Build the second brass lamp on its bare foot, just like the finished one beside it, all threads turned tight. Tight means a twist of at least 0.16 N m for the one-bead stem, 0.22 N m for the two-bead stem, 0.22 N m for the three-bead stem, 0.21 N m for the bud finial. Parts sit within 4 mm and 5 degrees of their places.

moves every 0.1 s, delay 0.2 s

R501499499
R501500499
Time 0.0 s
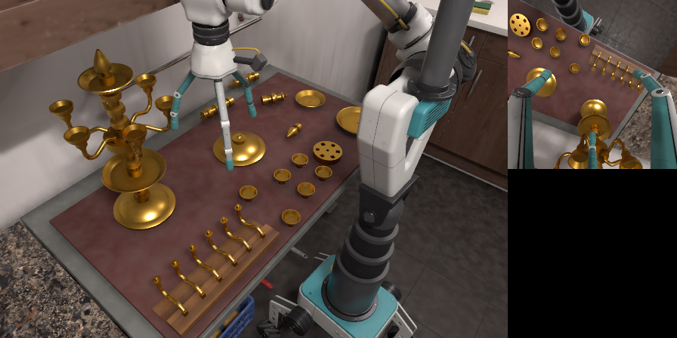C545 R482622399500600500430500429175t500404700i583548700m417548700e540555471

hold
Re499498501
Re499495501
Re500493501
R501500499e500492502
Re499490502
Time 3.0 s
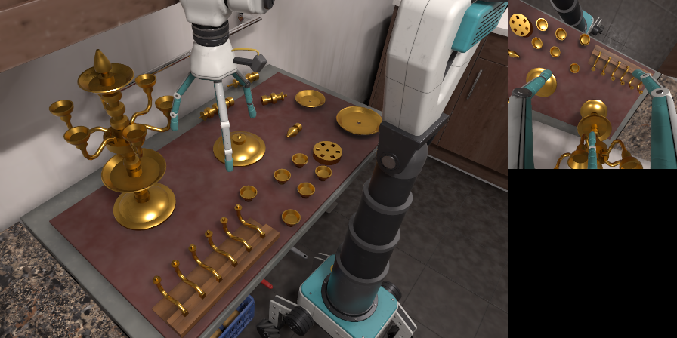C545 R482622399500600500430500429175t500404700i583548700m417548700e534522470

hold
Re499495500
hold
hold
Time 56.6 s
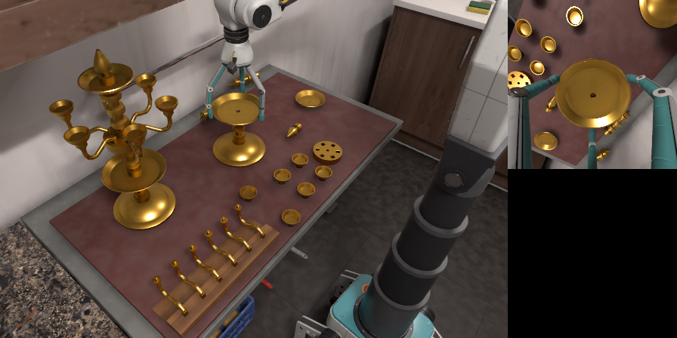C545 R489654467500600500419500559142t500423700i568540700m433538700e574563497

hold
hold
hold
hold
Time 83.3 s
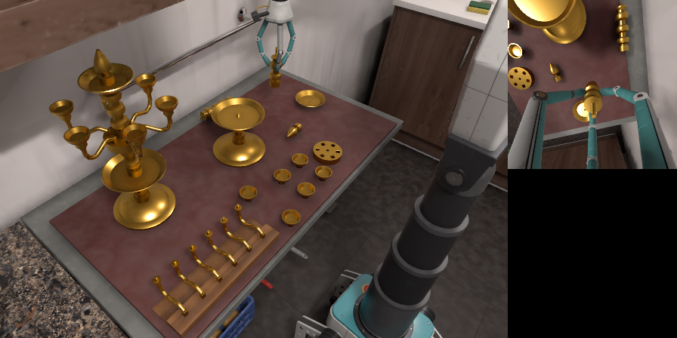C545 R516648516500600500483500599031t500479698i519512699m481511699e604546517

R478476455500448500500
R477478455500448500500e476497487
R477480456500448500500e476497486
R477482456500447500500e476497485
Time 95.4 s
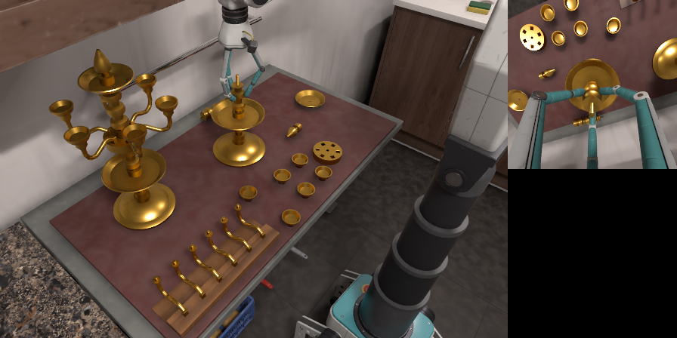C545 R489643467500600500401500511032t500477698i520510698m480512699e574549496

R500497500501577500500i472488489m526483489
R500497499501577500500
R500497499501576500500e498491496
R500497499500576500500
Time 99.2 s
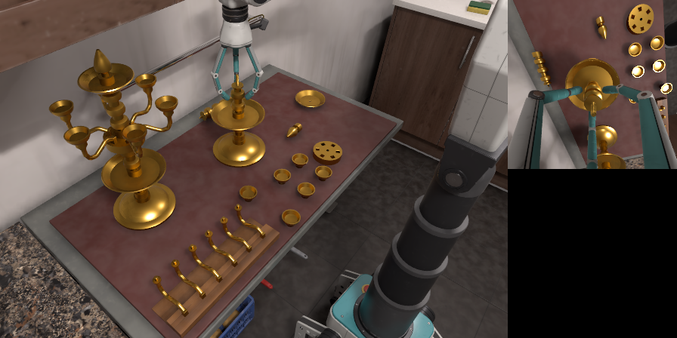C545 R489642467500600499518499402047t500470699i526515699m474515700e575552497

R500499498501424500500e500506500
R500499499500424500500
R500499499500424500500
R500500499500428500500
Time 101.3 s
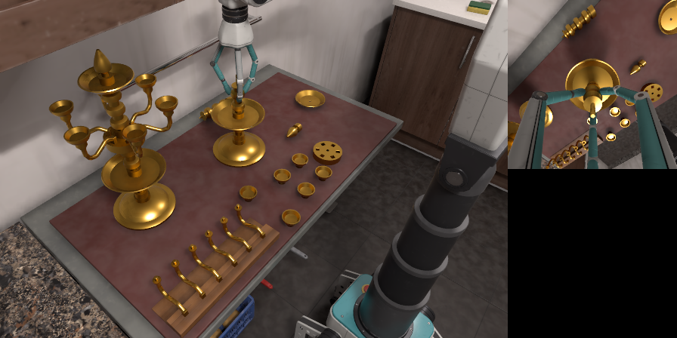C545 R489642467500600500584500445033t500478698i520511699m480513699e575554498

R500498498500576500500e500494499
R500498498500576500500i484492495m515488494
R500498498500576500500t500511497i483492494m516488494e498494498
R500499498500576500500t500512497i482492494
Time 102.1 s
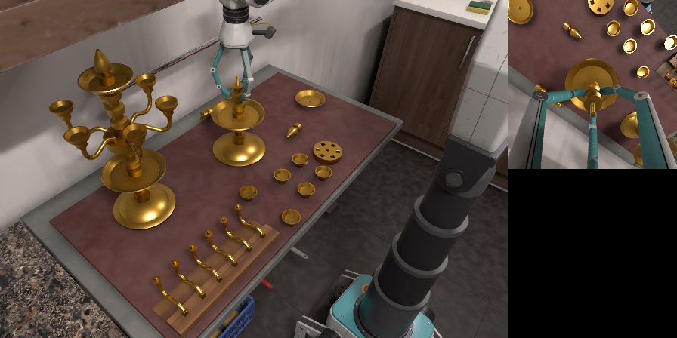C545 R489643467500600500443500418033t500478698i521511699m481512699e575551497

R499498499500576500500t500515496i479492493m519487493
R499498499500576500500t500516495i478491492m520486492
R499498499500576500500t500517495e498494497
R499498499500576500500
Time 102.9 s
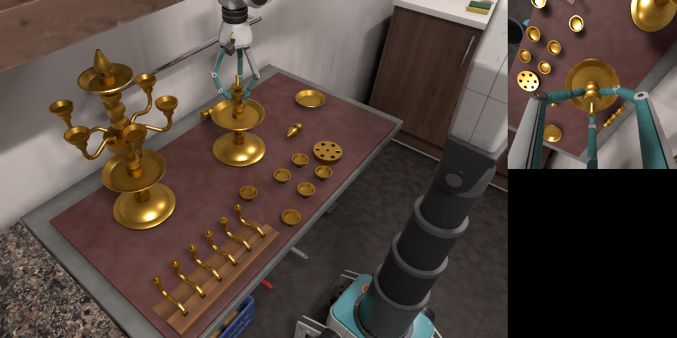C545 R489643467500600500435500576032t500477698i519511698m480511699e573547495

R500498499500576500500
R500498499500576500500e497489495
R500498499500572500500
R500498499500552500500
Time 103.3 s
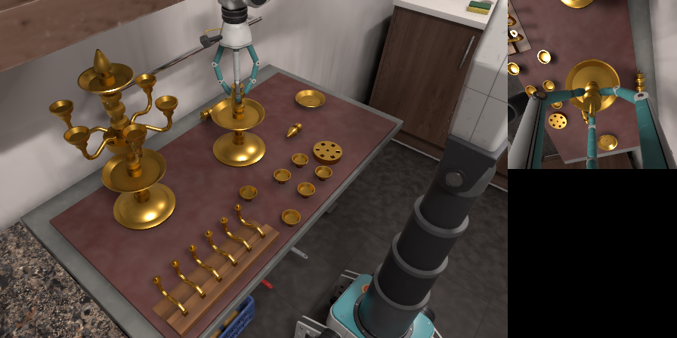C545 R489643467501600500515500599032t500478698i519511698m480511699e573544494

R500498499501529500500t500516495i481490493m522487492
hold
hold
R500498499500501500500i480489493m523487492
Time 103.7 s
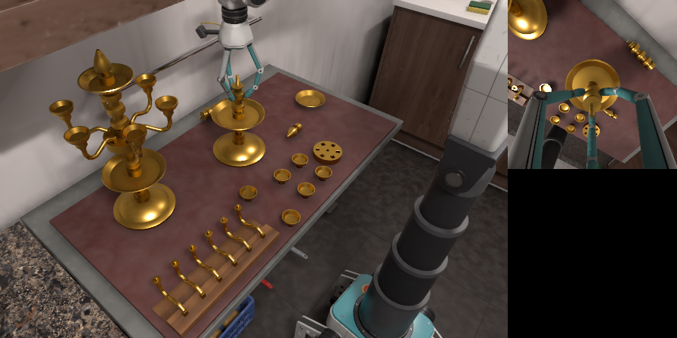C545 R489643467501600500557500582032t500478698i519511698m480511699e572542493

Rt500517495i479489492m523487491
Rt500508498i489494497m512493497
Rt500500499i500501500m500499500
Rt500499500i501501500m499500500
Rt500499500i501501500m499501500
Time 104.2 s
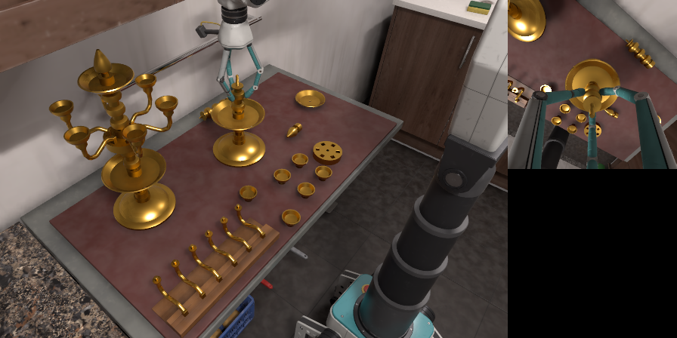C545 R489643467501600499557500582035t500476698i520512698m478512700e573542493

R500498499500487500500t500499500i502501500m499501500
R501499498500464500500t500498500i502501500m498501500e499506501
R501499498500443500500t500497500i502501500
R501500498500430500500t500498500m499501499e501510503
R500499498500426500500
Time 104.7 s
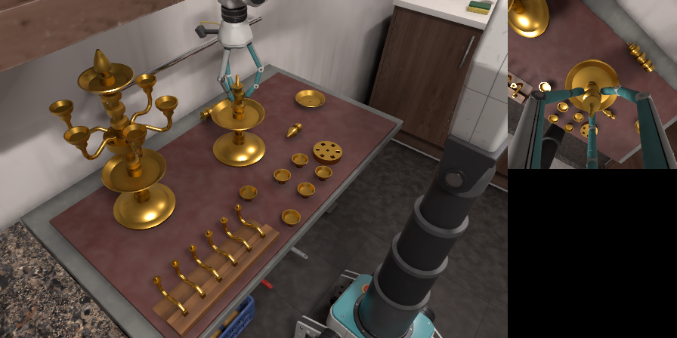C545 R489642467501600500539500592040t500474698i522513698m476513700e573543494

R500499498500424500500t500499500i502501500m499501500e501508502
R500499498500424500500t500498501i502501501
R500499498500424500500i502501501m499501501
R500499498500424500500e501508502
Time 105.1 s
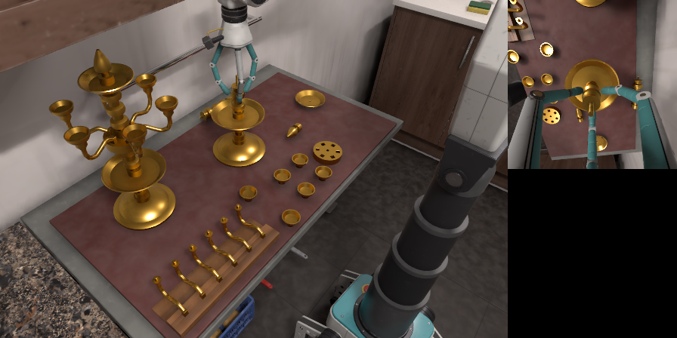C545 R489642467501600500468500595043t500472699i523514699m475514699e573545495

R501499498500424500500i501500500
R501500499500424500500
R500499498500424500500e501509502
R500499499500424500500
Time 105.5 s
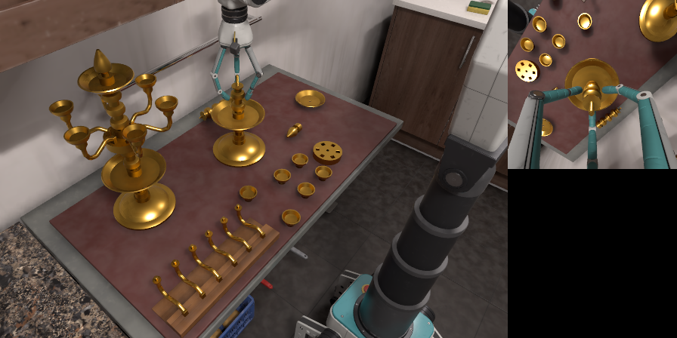C545 R489642467500600500404500528046t500470699i526515699m474515700e574549496

R500499498500424500500e501505501
R500499498500424500500
R500499498500424501500e500503501
R500499499500424501500
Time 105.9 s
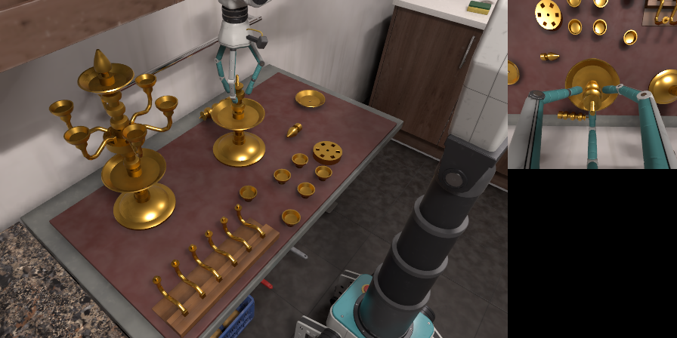C545 R489643467500600500416500445047t500470699i526515699m474515700e574551497

R500499499500424500500
R501499498501424500500e501505501
R500499498501424500500
R500499498500424500500
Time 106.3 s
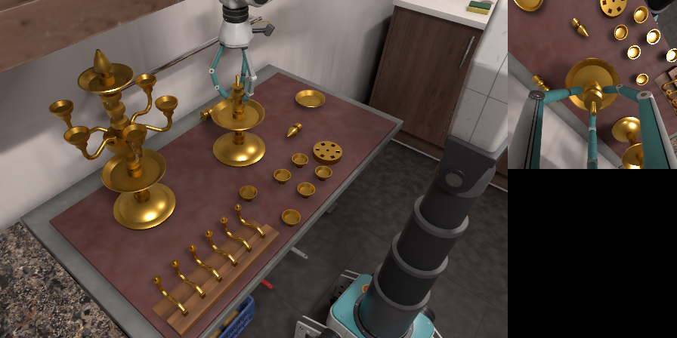C545 R489643467500600499486499401047t500470699i526515699m474515700e575552497

R500499498500424500500e500504500
R500499499500424500500
R500499499500424501500
R500499498500424500500e499506500
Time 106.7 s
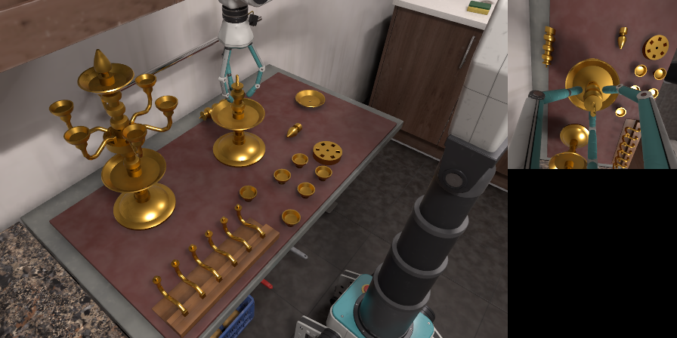C545 R489642467500600499558499418047t500470699i526515699m474515700e575554497

R500499498500425500500
R500499498500437500500e498502499
R500500498500460500500
hold
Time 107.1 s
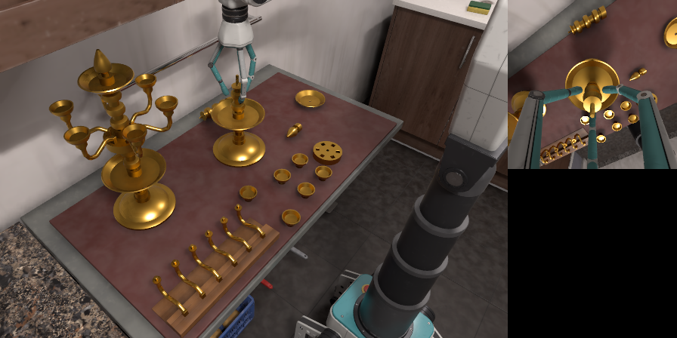C545 R489642467500600499600500490047t500470699i526515699m474515700e575555498

hold
hold
hold
Rt500503500i498499500m503498500
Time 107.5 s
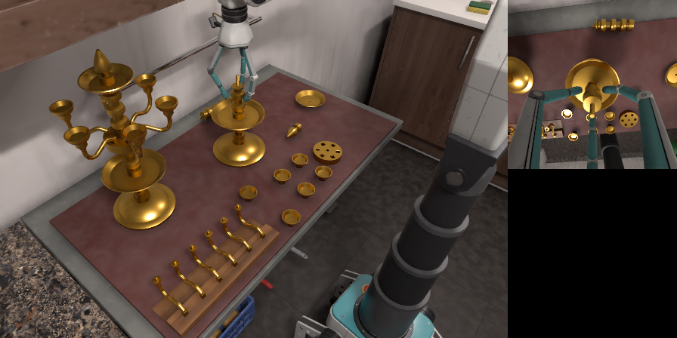C545 R489643467501600499597500525047t500470699i526515699m474515700e575555497

Rt500505500i496498500m505497500
Rt500505500i496498500
Rt500505500i496498500m505497500
Rt500505500i496498500m500500499
R500499499500504500500t500500499i496498500
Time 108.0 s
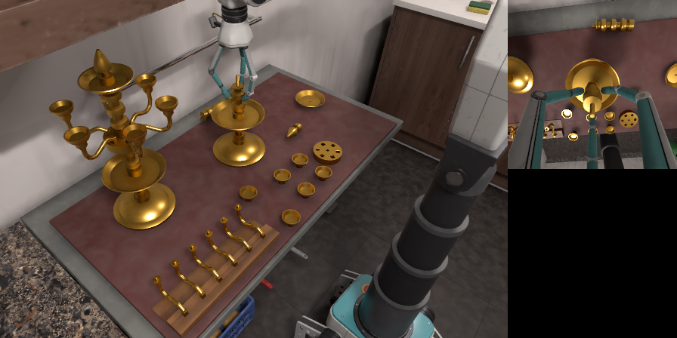C545 R489643467501600499597500525039t500475699i523513699m477513700e575555497

R500499499500524500500t500511497i487493496m516491495
R501499498500546500500t500520493i477486491m528483490
R501499498501564500500t500522493i474486490m530482489e500496501
R500498498501572500500t500520493i473488490m527482489
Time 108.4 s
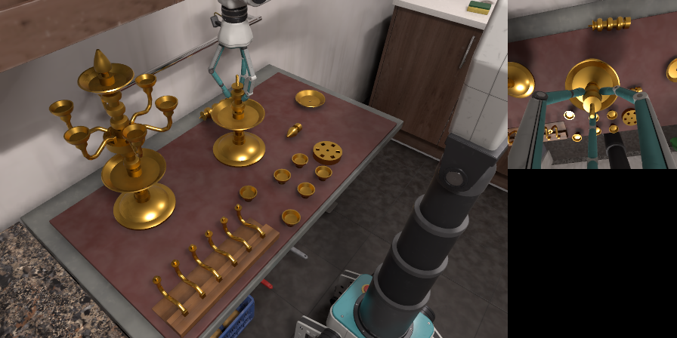C545 R489643467500600499600500504033t500478699i520510699m479513699e575555498

R500498499501575500500i472490489
R500498498500575500500m526481489
R500498498500575500500t500519494
R500498498500576500500
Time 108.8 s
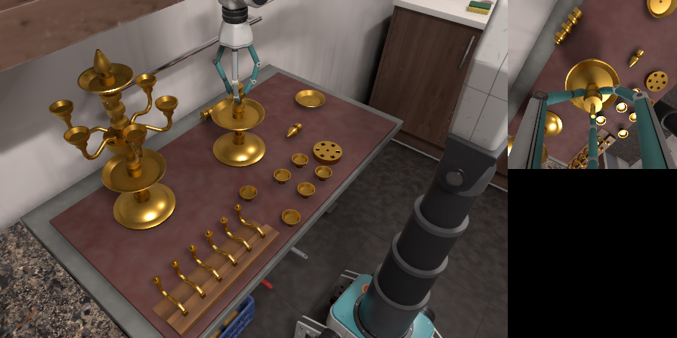C545 R489643467500600500578500438032t500479698i520510699m480513699e575554498

R500498498500576500500
R500498498501576500500t500522493i468488487m529478487
R499498498501576500500t500525491i464486485m533476485e498484496
R499498498501576500500t500528490i461485482m536474482
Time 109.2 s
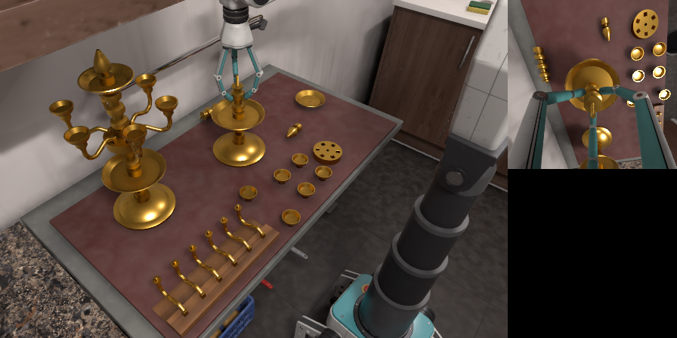C545 R489643467500600499505499400032t500479698i520510699m480513699e575555498

R498497498500576500500
R498497499500576500500e498492497
R498497499500575500500i461486483
R498497499500575500500e498492497
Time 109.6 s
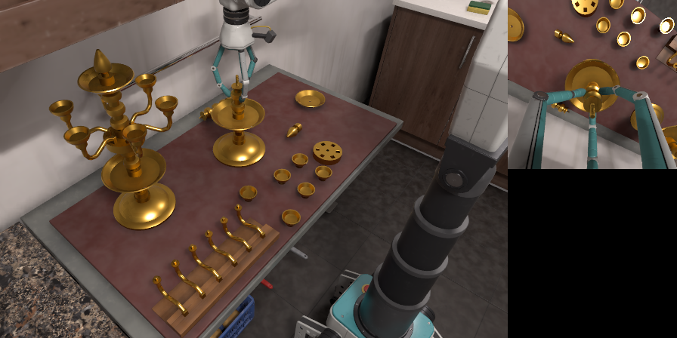C545 R490643467500600500428500431032t500479698i520510699m480512699e574552497

R498497500501576500500
R498497500501576500500e497492496
R499497500500576500500
R499497501500576500500e499493498
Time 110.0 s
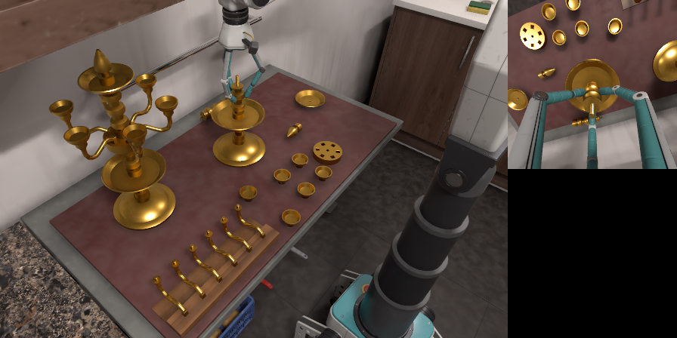C545 R489643467500600500402500519032t500479698i519510699m479512699e573549496

R499497501500576500500
R499497501501573500500e499492497
R500497501501561500500
R500497501501547500500
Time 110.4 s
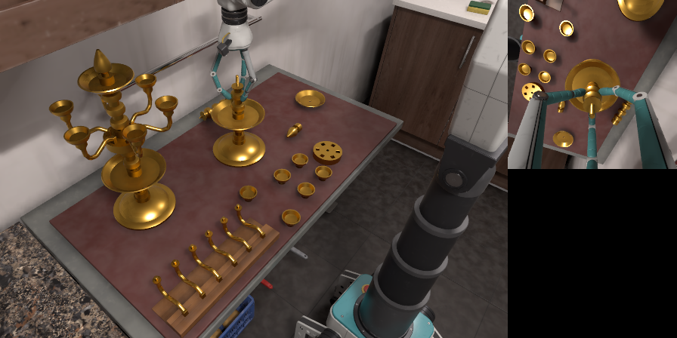C545 R489643466501600500441501581032t500479698i519510699m479511699e573547495

R500497501500536500500
R501497501500530501500e499495499
R501497501500529501500
R501497500500528500500i462487483m538477482
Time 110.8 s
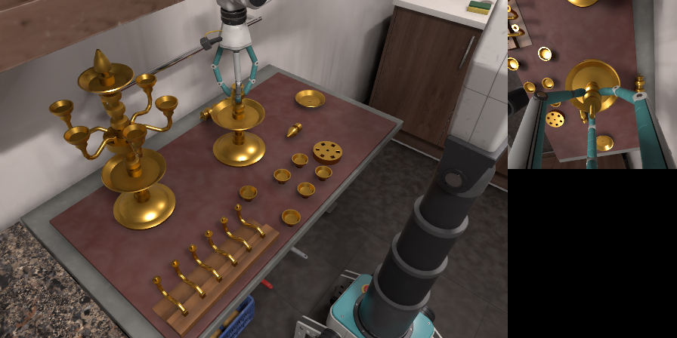C545 R489643467501600500495500600032t500479698i519510699m479511699e573546495

R501497500500528500500
R501497500500528500500
R501497500501529500500
R501497500501528500500t500527490i459489482m536473482e498495497
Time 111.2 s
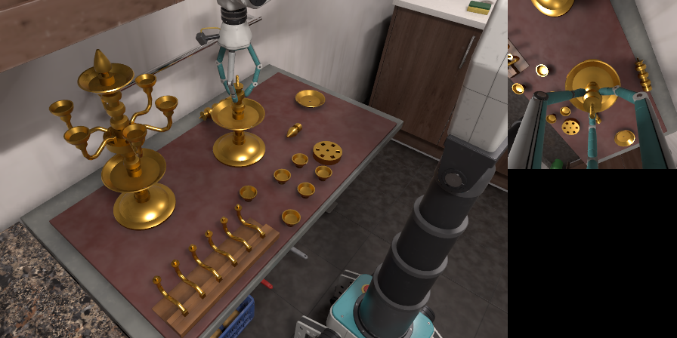C545 R489643467501600499527500596032t500479698i520509699m481514699e573544494

R500497501500523500500i457491482m534471482
R500497501500517500500
R501497500500513500500
R501497500500511500500m536475482
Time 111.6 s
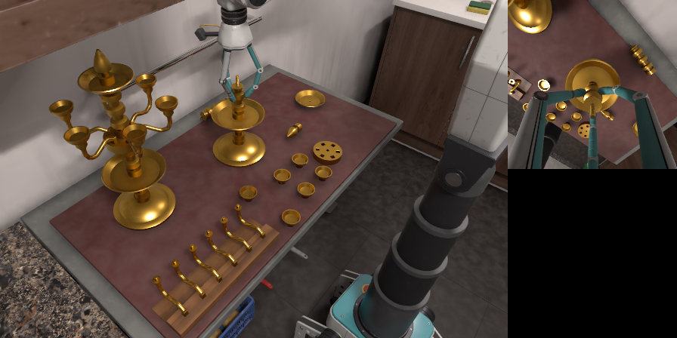C545 R489643467501600499551500586031t500479698i519510699m479512699e573543494

R502497499500510500500
R502497499500509500500i462487483m538477482
hold
Ri463486483m540479482
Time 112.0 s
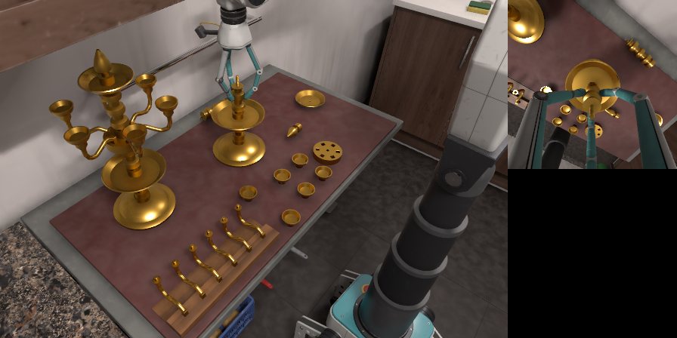C545 R488643467501600499561500579032t500479698i517512698m477510699e573543494

hold
hold
R501499499
Ri463485483m540479482
hold
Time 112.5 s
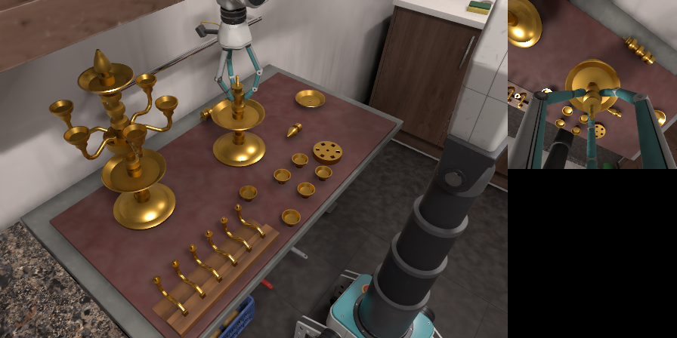C545 R488643467501600499563500577032t500479698i517512698m477511699e573543494

hold
R501499499500500500500t499526491i464484483m541480482
hold
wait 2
R502498499t499518494i474488490m530486489
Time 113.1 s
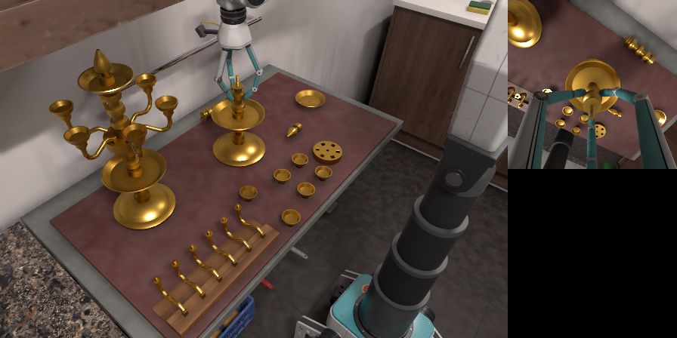C545 R488643467501600499564500577031t500480698i517512698m477511699e572543493

R502497499501500501500t500505499i492497498m509496498
Rt500499500i500501500m499500500
R502497498t500499500i501501500m499501500
Rt500499500i501501500m499501500
R501498498500496500500t500499500i501501500m499501500
R501498498500477500500t500497500i502502500m497502500
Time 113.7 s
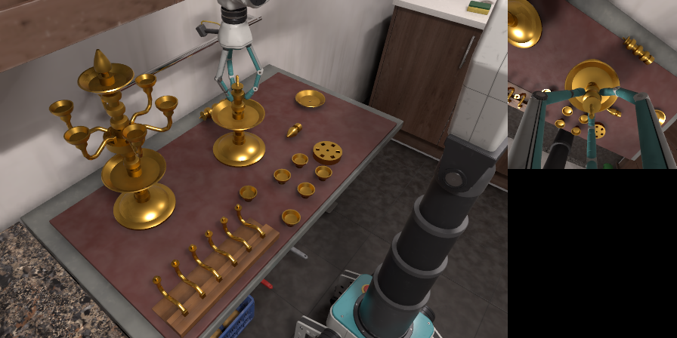C545 R489643467500600500564500577037t500476699i519512699m475512700e573542494

R501499498500455500500t500498499i503503499
R501499498500438500500i502502500m499501500e500509502
R500499499500431500500t500499500i503501500
R500499498500429500500t500498501
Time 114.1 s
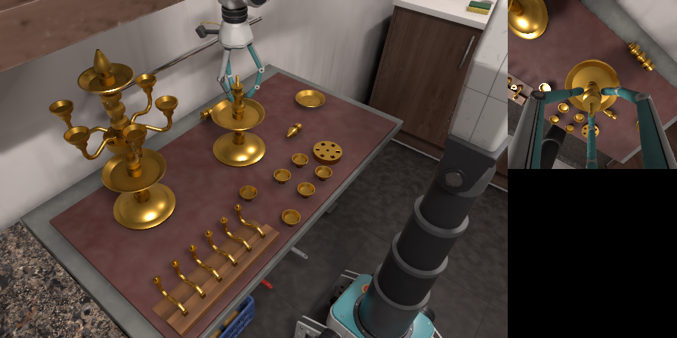C545 R489643467500600500547500588042t500473699i522514699m473514700e573543494

R500500498500429500500e499509501
R500500498501428500500i501500501m501501500
R500499498501428500500t500499501i501500501
R500499497500428500500e500507501
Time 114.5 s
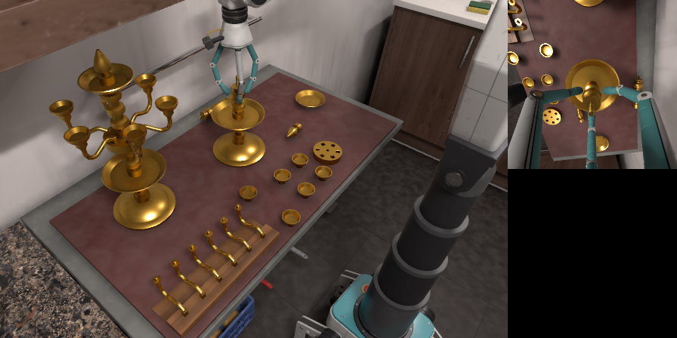C545 R489643467500600500461500592046t500471699i524515699m473514700e573547495

R501499498500428500500t500499500i501499500
R500499499500428500500
R500499499500428500500e502506502
R500499499500428500500
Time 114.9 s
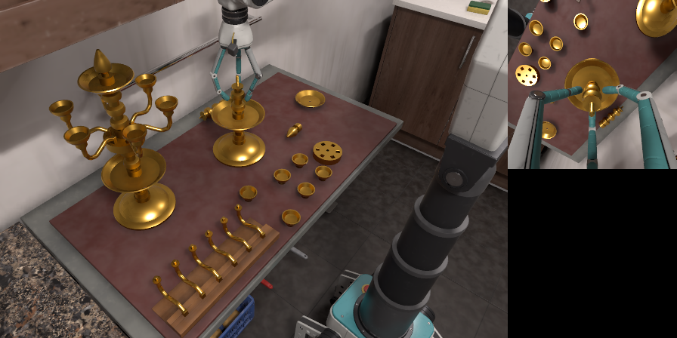C545 R489643467500600500406500535047t500470700i526515700m474515700e574549496

R500499499500429500500
R500499498501429500500e501505501
R500499498501432500500
R500499498501450500500
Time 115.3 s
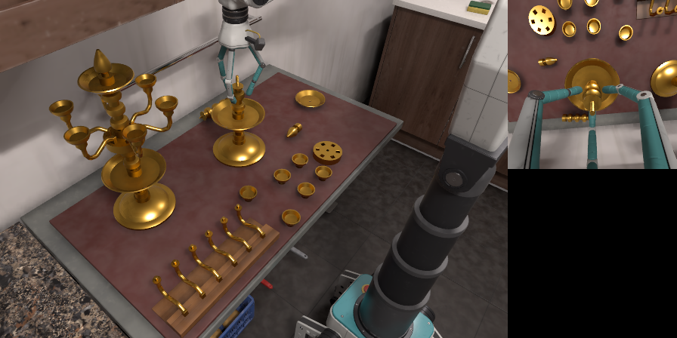C545 R489643467500600500406500466047t500470699i526515700m474515700e574550497

hold
R500499498500490500500
hold
hold
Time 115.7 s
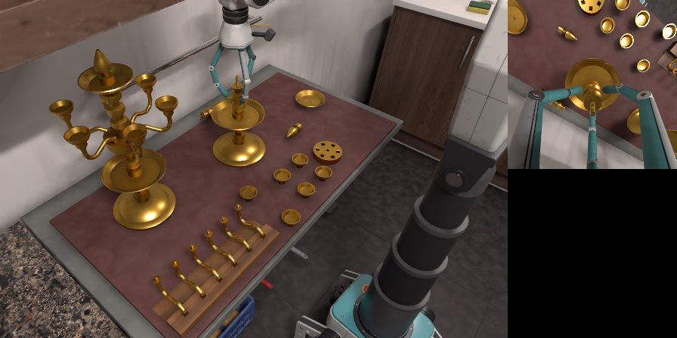C545 R489643467500600500443500418047t500470699i526515700m474515700e574552497

hold
Rt500505500i495498500m505497500
hold
Ri495498500m505497500
Rt500504500i496497500m505497500
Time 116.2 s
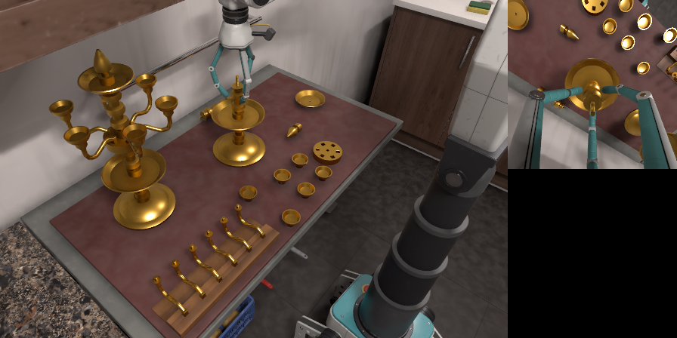C545 R489643467499600500445500416039t500474699i523513700m477513700e574552497

Rt500504500i500499500
R500499499500502500500t500501500i498498499m502499499
R501499499500509500500t500511496i484491494m515491494
R501499498500517500500t500520493i472484489m526485489
R501499498500524500500t500520493i471485489m526484489
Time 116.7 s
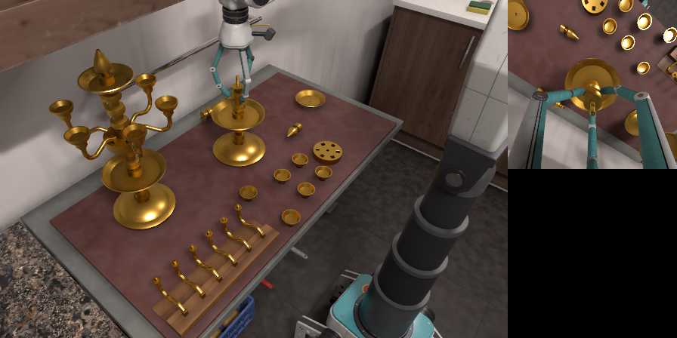C545 R489643467499600500444500417036t500476700i522513700m480512700e575552497

R501498498500527500500t500522492i467484487m528481487e499497499
R501498497500528500500t500525491i462484484m529477485
R501497497500528500500t500528490i456485482m530472484
R501497497500523500500i456488482m529469483
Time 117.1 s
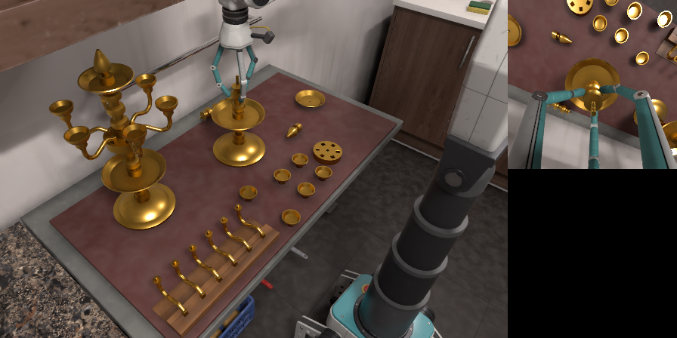C545 R489643467500600500425500433033t500478698i524508699m485515698e575551497

R500497498500518500500i456491482m528467483
R500499498500498500500i455494483m526465483
Ri454495482m525465483
Ri453496482m525463483
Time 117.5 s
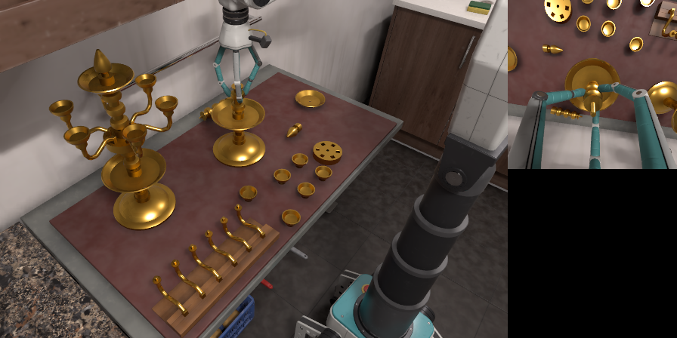C545 R489643467500600500412500453032t500478698i524505699m487517698e575551497

hold
Rt501527490i454496483m526463483
Rt501522492i463493486m525472486
Rt500509498i486498497m509489497
